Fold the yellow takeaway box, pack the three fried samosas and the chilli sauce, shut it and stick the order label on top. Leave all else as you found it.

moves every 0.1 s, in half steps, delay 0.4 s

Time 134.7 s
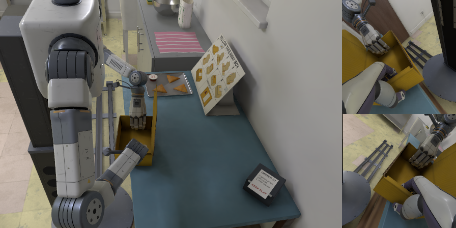C542 R476738430500600500495500600003t516538623i523557625m504557624r488557621l474557609e453664334 L473737486500600500496500600011t515463622i520437625m504436624r487435621l472418609e411668555

L499514497t502481492i499513495m501505498r500502500l500502500
L499516497l500502500
L499522497500502500500r500502500l500502500
L498528499t502480491m500504499r500502500l500502500
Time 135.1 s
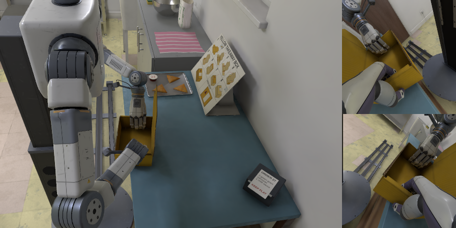C542 R476738430500600500495500600003t516538623i523556625m504556624r488557621l473557609e453664334 L473738486500600500496500600004t516461621i521442624m504441623r487437621l472420609e411668554

hold
L498522499r500502500l500502500
hold
hold
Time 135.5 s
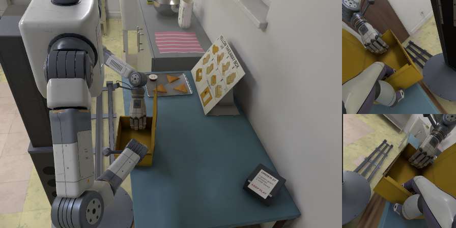C542 R476738430500600500495500600003t516538623i523556625m504556624r488557621l473557609e453664334 L473739486500600499497501600003t516461621i521442624m505441623r487439621l472422609e411668554

R502496501 L498504499r500502499l500502500
R505494503 L503490499
R529494506500498500500 L524490503502498501500
R555496511500496500500 L546492506500494500500t503478491i499513495m500505498l501502500
R571498512500494500500 L558498506500494500500
R572500513500494500500 L561500508500494500500
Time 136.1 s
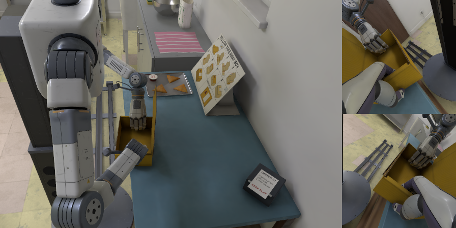C542 R476738430500600500495500600003t516538623i523556625m504556624r488557621l473557609e453664334 L473739486500600500497500600004t516461621i521442624m504441624r487441621l472425609e412668554

R572500513500494500500 L561500508500494500500
R570500513500494500500 L560498507498494499500
R568498512500494500500 L560498507498494499500t503478490i499514495m500506498l500502500
R570498513500494500500 L561498508500494500500e538514481
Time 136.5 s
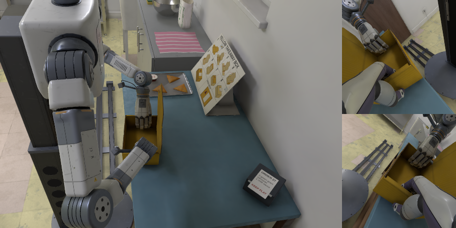C542 R488737431500600499492501600003t516537623i523556625m504556624r488557621l473557609e462665337 L483738488500600500494500600004t516461622i521442624m504441624r487441621l473427609e418671553

R570500513500494500500 L560498507500494500500
R570500513500494500500i497483492r500498500l500499500 L560500507501494498500
R570500513500494500500 L560500507501494498500r501501500l500502500
R570500513501494498500 L560498507500494500500
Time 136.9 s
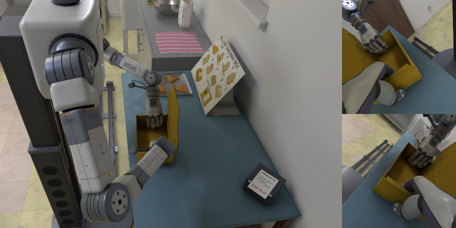C542 R502737434500600499488501599003t516537623i523556625m504556624r488557621l473557609e471666343 L495738490500600500490500599004t516461622i521442624m504441624r487441621l472428609e427673550

R570500513501494498500t502525488r500497499l500499500 L560498507500494500500
R566500511500494500500 L555500506
R545502507 L536502504498498499500l500502500
R517506503 L513504501
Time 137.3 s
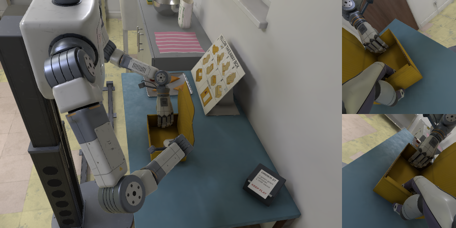C542 R517737436500600499484501599003t516537623i522556625m504556624r488557622l473556609e480666350 L507738492500600500485500599004t516461622i521442625m504441624r488441621l472430609e435675547

L501504498501498498500
hold
Ll500502500
hold
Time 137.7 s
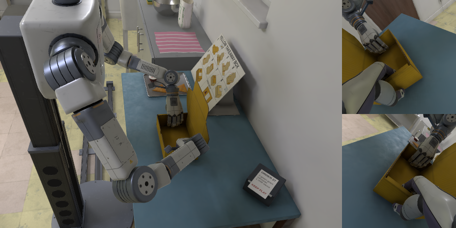C542 R528738438500600499480501598003t516537623i522556625m504556624r488556622l473556609e486667356 L517738493499600500483500599004t516461622i521442625m504441624r488441621l472431609e441675545

hold
Rt500513495i499492497m500496498r500499500l500499500 L498500499t501488495i499507497m500503498
Rt500501500i500500501m500500501r500501500l500501500 Lt499500500i500501500m500501500r500500501l500499500
Rt500498500i500502500m500502500r500502500l500503500 Lt500502500i500498500m500498500r500498500l500496500
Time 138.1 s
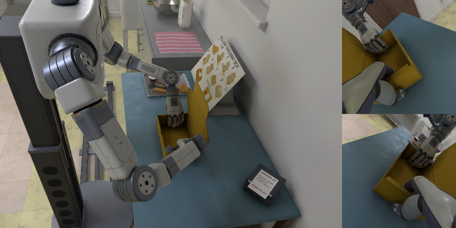C542 R528738438500600499480501598003t516537623i522556625m504556624r488556622l473556609e485667356 L517738493500600500482500598004t516461622i521442625m504441624r488441621l472433609e441675545

Rt500496500i500504500m500504500r500504500l500505500 Lt500504500i500496500m500496500r500496500l500494500
Rt500491500i500510500m500508500r500508499l500512500 Lt500507500i500493500m500493500r500493500l500494500
Rt499490500i500512500m500510501r500508500 Lt500509501i500492500l501500500
R501500498t499493501i500508500r500509500l500510500 Li500495501m500496501
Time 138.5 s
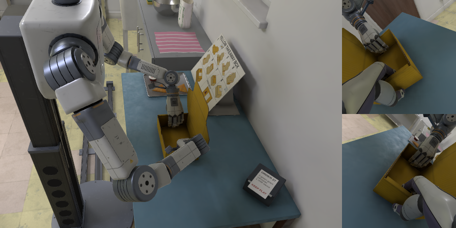C542 R528738438500600499481501598006t516535624i522556625m504557624r487556622l473556609e485667356 L517738493500600500482500598006t515463623i521442625m504441624r488440622l472433609e441675545

Ll500503500
Ll500501500
Rt500501500i499500500m500501500 Lt500501501
hold
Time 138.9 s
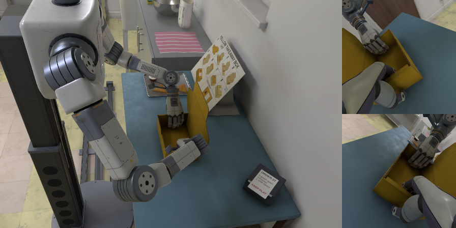C542 R528738438500600499481501598025t515526624i522567625m504565625r487564621l473567609e485667356 L517738493500600500482500598021t515470623i521434625m504434624r488434622l472429609e441675545

hold
L501500498
hold
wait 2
R499478497502500501500 L499478502
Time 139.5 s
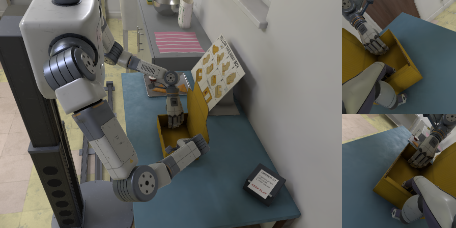C542 R528738438500600499481501598028t515525624i521568625m504568625r487569621l473571609e485667356 L517738493500600500482500598025t515473624i521433626m504433625r488433622l472431609e441675545

R500438496503502499500 L498436503497502501500
R504412490507504500500 L500410504494500498500
R503412481512506503500 L499412502492494497500
R505432470518506505500 L499438487493486500500
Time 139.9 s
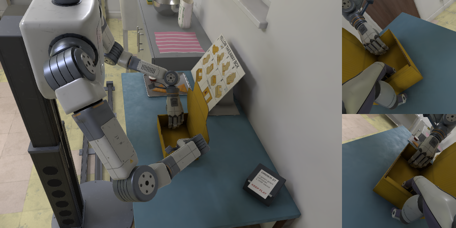C542 R528737438500600500481500598028t515525624i521568625m504568625r487569621l473571609e485666355 L517737493500600500482500598025t515473625i521433626m504433625r488433622l472431609e441675545

R507458459524506503500 L501470468497478501500
R511478453528508504500 L504494453502470501500
R511486448530508505500 L505502447502466501500
R513488446533508504500 L504502446502466501500e484528454
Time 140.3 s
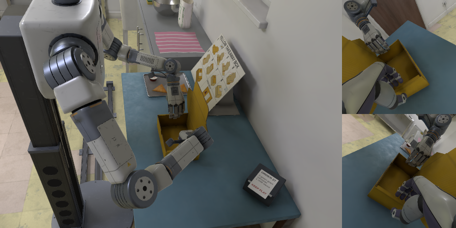C542 R529720434499600508484492598028t515525624i521568625m504568625r487569621l473571609e484661346 L516720492501600496478505597025t515473625i521433626m504433625r488433622l472431609e439672550

R511488448533508504500 L504502446502466501500e484530447
R511488448531508503500 L503508450502468501500
R511488448531508503500 L503522457503474499500
R520490453531508503500 L502548471503482499500
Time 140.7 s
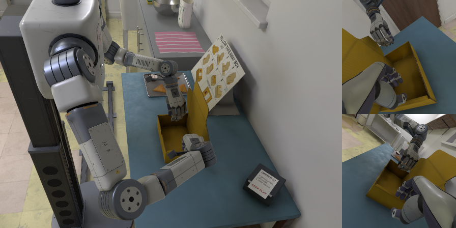C542 R531715425498596529490470595028t515525624i521568625m504568625r487569621l473571609e476659338 L517720482501600497457503590025t515473625i521433626m504433625r488433622l472431609e437677543

R531492463529508502500 L501578487
R551496480527508503500 L499584497500498500500
R574500502522508502500 L501564503
R594502517521508501500 L502542501
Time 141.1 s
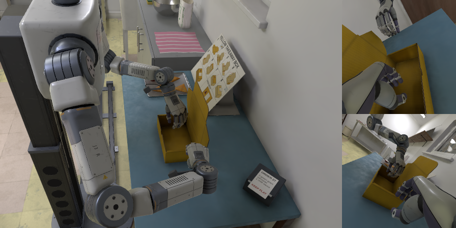C542 R534712415498586551496449586028t515525624i521568625m504568625r487569621l473571609e469661336 L518724473501600499440502580025t515473625i521433626m504433625r488433622l472431609e433682533

R600502521519508500500e580508576 L500532500
R578502516514506500500 L498522499
R538502507 L497520501500500500500
hold
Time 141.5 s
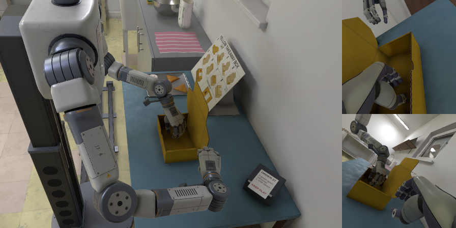C542 R548711414501576566502434576028t515525624i521568625m504568625r487569621l473571609e477666346 L518738473501600499439502579025t515473625i521433626m504433625r488433622l472431609e433683531

L497520501t500499500
R503502499500500500500 Lt500498500
hold
hold
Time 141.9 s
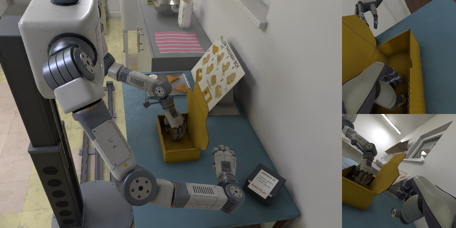C542 R558711417503571570503430571028t515525624i521568625m504568625r487569621l473571609e486665355 L518739473501600499439502579026t515474624i521433626m504433625r488433622l472431609e433683530

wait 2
R506502499 Lt499497500
R506504499 Li500500499
hold
R504502500 Lt500496500
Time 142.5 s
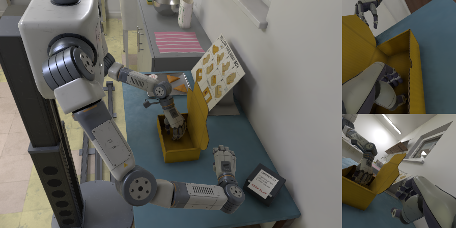C542 R558711417503571570503429571028t515525624i521568625m504568625r487569621l473571609e486665355 L518739473501600499439501579026t515474624i521433626m504433625r488433622l472431609e433683530

hold
Li500500501
R501502506 Lt500496501
R497502527
R490502546
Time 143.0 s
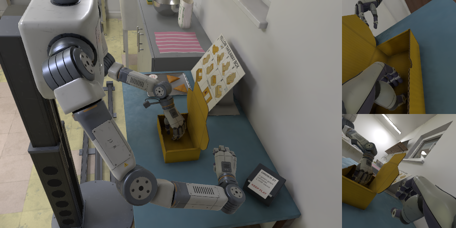C542 R558711416503571570503429571028t515525624i521568625m504568625r487569621l473571609e486665355 L518739473501600499439501579025t515474624i521433625m504433625r488433622l472431609e433683530

R476502542
R461502525500496500500 Lt500496499
R450506511500486500500
R446506511502476501500
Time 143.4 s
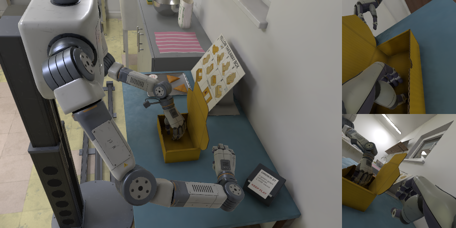C542 R557711421503571570503429571028t515525624i521568625m504568625r487569621l473571609e485667356 L518739473501600499439501579025t515474625i521433626m504433625r488433622l472431609e433683530

R448508522502478501500e494500494
R452508536499486502500i501501501
R458508544499502502500i501503501
R467508545500518500500 Lt499495499
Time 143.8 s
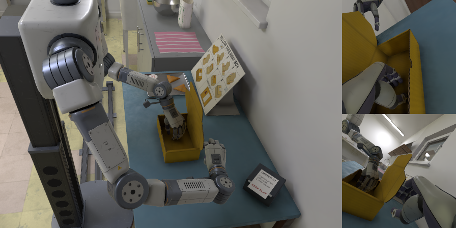C542 R547711425497571571496429571027t515525624i520567625m504568625r487569621l473571609e480669354 L518739473501600499439501579025t515474625i521433626m504433625r488433622l472431609e433683530

R478506536500528500500i501504501
R487506525500532500500i501504501
R490506520500534500500i500501500
R490506520500536500500m501503501 Lt500495499
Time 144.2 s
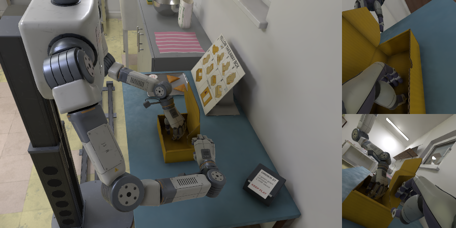C542 R538713433496571570497430571027t515525624i521566625m504568625r487569621l473571609e474671352 L518739473501600499439501579025t515474625i521433626m504433625r488433622l472431609e433683530

R493504519500538500500i499499500
R494504520500538500500m501504502
R494504520500536500500i500499500e446510504
R496504521500536500500m500504502 Li500500499
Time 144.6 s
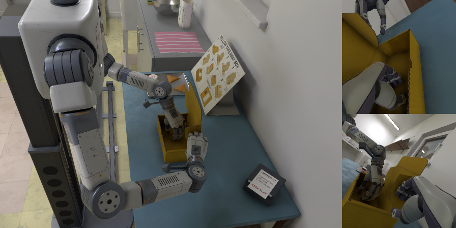C542 R535713437513571569514429569027t515525624i521569626m504566624r487569621l473571609e461674349 L518739473501600499439501579025t515474624i521433626m504433625r488433622l472431609e433683530

R499504521500538500500m500504501 Lt500494500
R501504522498538499500
R501504522498538499500
R502502520500534500500 Li500500501
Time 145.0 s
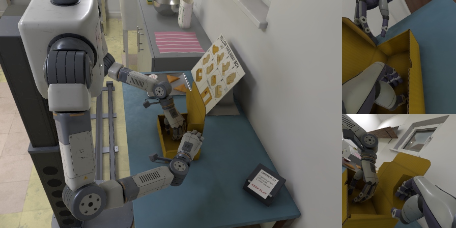C542 R534713440531571564532429563027t515525624i521568626m504568626r487569621l473571609e449676350 L518739473501600499439502579025t515474624i521433625m504433625r488433622l472431609e433683530

R502502511500522500500
R505502503500506500500
R507502488497486501500
R509502475497470501500
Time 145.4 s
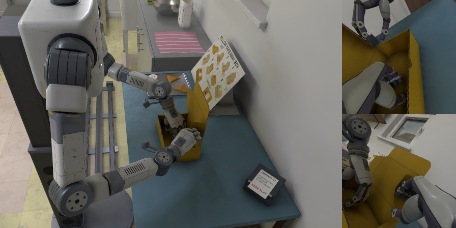C542 R534714443547571553547429553028t515525624i521568626m504569626r487569621l473571609e438679356 L518739473501600499439501579024t515473624i521433625m504433625r488433622l472431609e433683530

R509500468500464500500m500501500e547480459 Lt500496500
R510500466502464501500e548480464 Lt500497500
R508498460496462502500m500499499e552476462
R509498451492464505500i500501500m500498499e553470458
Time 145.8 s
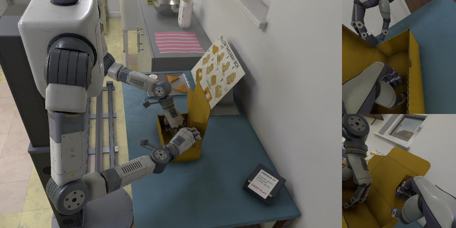C542 R534713442543571556543430556028t515525624i521568626m504570626r487569621l473571609e441678354 L518739473501600499439501579024t515472624i521433626m504433625r488433622l472431609e433683530

R508498434486468508500e553458446
R509498425481472507500e550450444 Lt501497499
R507498448485482505500
R506500480
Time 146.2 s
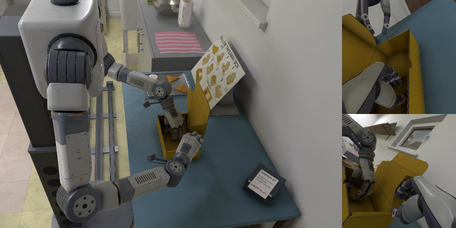C542 R534713433526573563527431567028t515525624i521568625m504569625r487569621l473571609e451673346 L518739473501600499439501579024t515473625i521433626m504433625r488433622l472431609e433683530

hold
Li500499500
hold
hold
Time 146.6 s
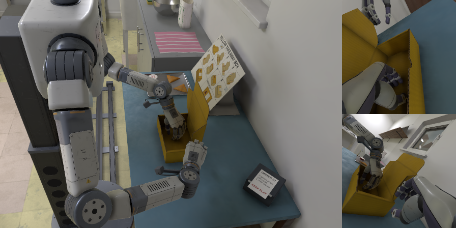C542 R534712423516579559520439576028t515525624i521568625m504569625r487569621l473571609e458666338 L518739473501600499439501579025t515474624i521434626m504433625r488433622l472431609e433683530

R485502505490504505500 L498496499
R465500511477510509500 L498472499
R452496512473512509500 L501450498t500500501
R448494512473512509500 L500442500t500502501
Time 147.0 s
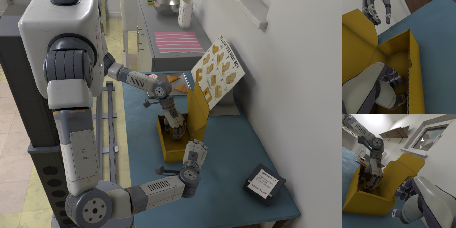C542 R534712423516579559520439576028t515525624i521568625m504569625r487569621l473571609e458666338 L518739473501600499439501579024t515473624i521433625m504433625r488433622l472431609e433682530

R453496511476510508500 L499446502t499503501e502498504
R460496510479510508500 L501454503
R459498512480508509500 L502454501t500501500
R456498513477510509500 L502450501
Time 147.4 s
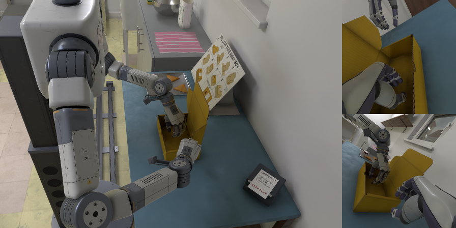C542 R525713425514589543530455584028t515525624i521568625m504569625r487569621l473571609e459656328 L518731472501600499439502579023t515471624i521433625m504433625r488433622l472431609e433682532

R461500528475510510500 L493450519495504497500
R479502560476506508500 L474460559485512490500
R494504588479502508500 L464470595476518485500e435454596
R500506602479498508500 L466476611472520485500e431442598
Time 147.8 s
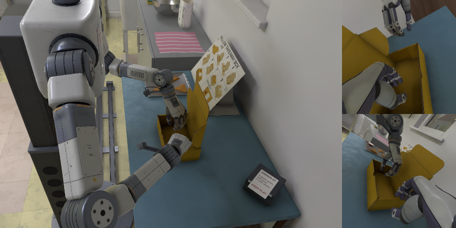C542 R517712427510595528537470588028t515525624i521568625m504569625r487569621l473571609e461652325 L518720473501600499439502579024t515473625i521433625m504433625r488433622l472431609e434682533

R507514594481496507500 L478482607470520484500e447444580
R521530579484492506500 L495492598469520485500e470458555
R534550559488488504500 L510500589471518486500e493480526
R539564543492488502500 L518502587470518488500e512496507
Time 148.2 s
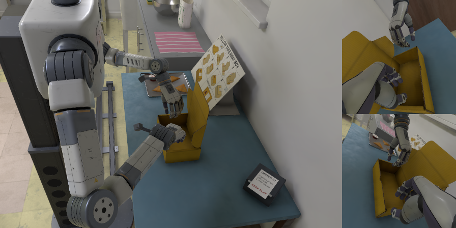C542 R513713442505599512541487590028t515525624i521568625m504568625r487569621l473571609e463668342 L512713488509598484449519584024t515473625i521433625m504433625r488433622l472431609e423673550

R531576529494490501500 L521504587470518488500
R515582514 L525504584470516488500
R502574504 L540502568471510486500
R498552499 L571502545474502488500
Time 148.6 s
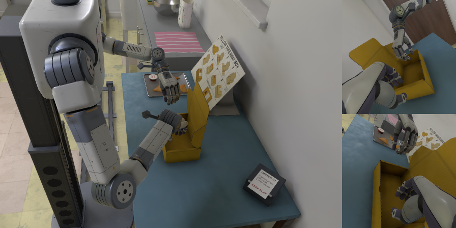C542 R519722455501600503534497594028t515526624i521568625m504568625r487569621l473571609e472675359 L513711507515591462464541584024t515473625i521433625m504433625r488433622l472431609e421668557

R499534497 L599504527478496491500
R501528498 L613504519478492493500
R502522501 L593504514484494495500
L548502507492496497500
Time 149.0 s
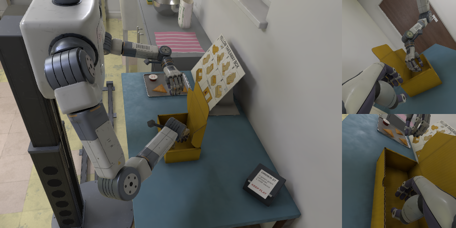C542 R521737457501600501532499595028t515526624i521568625m504568625r487569621l473571609e473677363 L522711521520579442475561575024t515473625i521433625m504433625r488433622l472431609e433670554

R498520496 L515502502
Rt499503500
hold
Rt500503500
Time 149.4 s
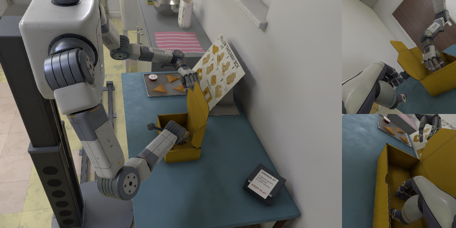C542 R521739457501600501532498595030t516523624i521568625m504568625r487569621l473571609e473677365 L540711523526570434475571566024t515473625i521433625m504433625r488433622l472431609e454670548

Ri500498500
Rt500507499i500496499m500499500 L503502502
Rt501510499i500495499m500498500 L506504502
Rt501510498
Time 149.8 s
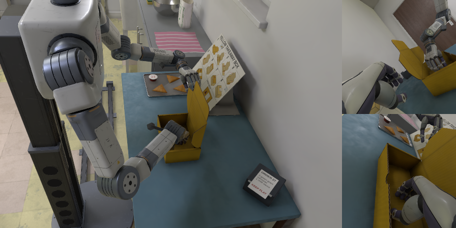C542 R521739457501600501532499595030t515524624i521568625m504568625r487569621l473571609e473677365 L540711523526571434474571566024t515473625i521433625m504433625r488433622l472431609e453670548

Rt500501500i500503500m500501500
Rt500500501i500504501 L503502502
Rt499500501i500504501
L503502499t500502500i500499500m500498500r499498500l500499500
L505502477
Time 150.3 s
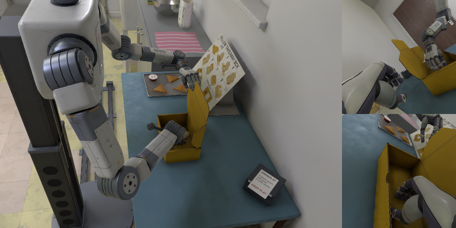C542 R521739457501600501532499595025t515525624i521564624m504567625r487569621l473571609e473677364 L541711523526571434474571566024t515473625i521433625m504433625r488433622l472431609e454670548

Rt500503500 L507502452
L492502450l500499500
L472502461500504500500e461512502
Rt499503500 L457504471500514500500
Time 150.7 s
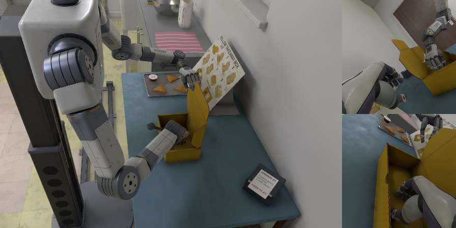C542 R521739457501600501532499595030t515523624i521568625m504569625r487569621l473571609e473677365 L541711523526571434474571566026t515474625i521433625m504432625r488432622l472430609e453670547

Rt499503500 L453506473500522500500
Rt499504500 L457508463499522502500
L464508452499516502500i500499500
L473508445500500500500
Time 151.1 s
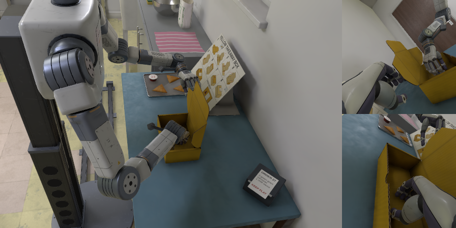C542 R521739457500600501532499595029t516524624i521568625m504569625r487569621l473571609e473677365 L538711514525571434475571566028t515475625i521432625m504431625r487431622l472429609e449673546

Rt499505500 L483508444500484500500i501495501
Rt499505500 L489506458500474500500
Rt499505500 L495506471499468502500i501495501
Rt500506500 L498506477499466502500i500499500
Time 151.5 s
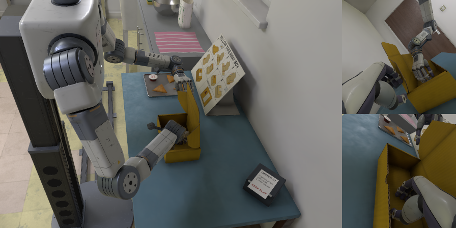C542 R521739457500600501532499595030t515524625i521568625m504569625r487569621l473571609e473677365 L528712505516571431484571569026t515475625i521435625m504431625r487431622l472429609e442675545

L499506476500464500500i500501500
L499506476500462500500m501496502
L501504477500462500500e438508468
Rt500506499 L503504481502464501500m501496502e443506466
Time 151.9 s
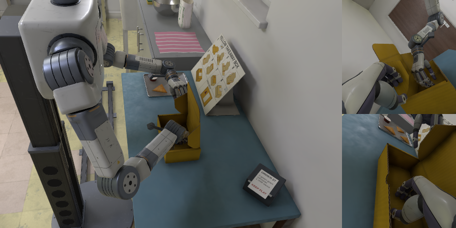C542 R521739457501600501532499595029t514524625i521568625m504569625r487569621l473571609e473677365 L526713498529571435471571564027t515475625i522430626m504434624r487431622l472429609e429679540

Rt500506499 L505504482502464501500m500496501e448506458
L506504480500462500500e451508450
Rt500506499 L506504480500462500500
L507504481500462500500m500497500
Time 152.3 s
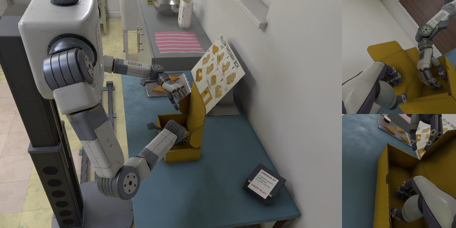C542 R521739457501600501532499595028t515525625i521568625m504569625r487569621l473571609e473677365 L525713494545570445455571554027t515475625i521432626m504433625r487431622l472429609e416681534

Rt500506498 L507504481502464501500
L507504488502476501500
hold
L502502511500512500500
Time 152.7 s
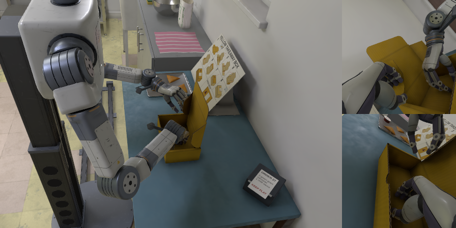C542 R521739457501600501532499595028t515525625i521568625m504569625r487569621l473571609e473677365 L526714491558571459442571541028t515475625i521432626m504431626r487431622l472429609e406682523

L498502525500528500500
L498500534500536500500
Rt501506500 L496500536500538500500
L496498540502538504500m500501500
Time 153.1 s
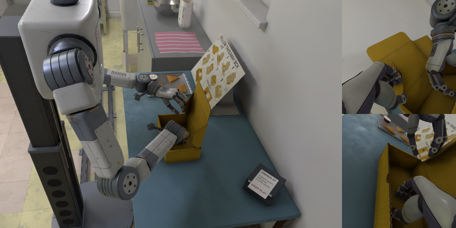C542 R521739457501600501532499595028t515525624i521568625m504569625r487569621l473571609e473677364 L526714489562571467437571533028t515475625i521432626m504431625r487431622l472429609e404682520

L493498548506536506500i499499500m500502500
L488496564511532509500
L484496575515528514500
L489498555511518512500
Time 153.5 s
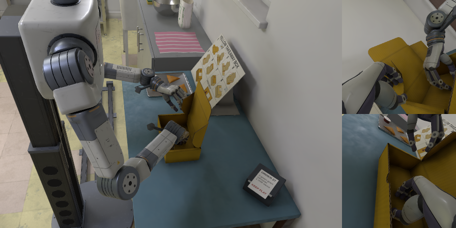C542 R521739457501600501532499595028t515525624i521568625m504569625r487569621l473571609e473677364 L524713495552571452448571548029t515475625i521432625m504429626r487431622l472429609e411680532

L497502524
Ri499501500 L501502503502502501500
hold
L504502500
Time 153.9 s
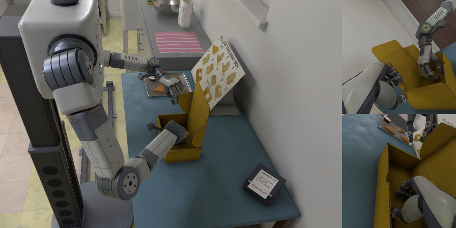C542 R521739457501600501532499595028t515526624i521568625m504569625r487569621l473571609e473677364 L521712508536578449456563564028t515475625i520432625m504431626r487431622l472429609e417675546

R499498497t500505500 L501502503501496503500
R499456494 L494500506505488508500
R496414491506500499500t500501500i501500500 L486498508507482511500e465480518
R487394483t500496500 L481496507509478513500
